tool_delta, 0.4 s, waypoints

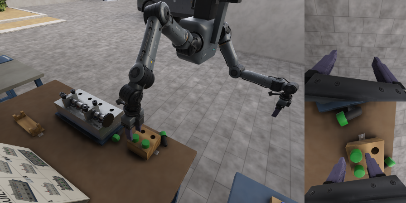R -75 560 493, 0 100 0, 55 0 83, 52. L 922 780 901, 0 100 0, 67 0 74, 94. Base. Camera 1526, 1 61 79, 100 -1 0

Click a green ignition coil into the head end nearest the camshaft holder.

R498502529499500501500 L500500500 B500500500
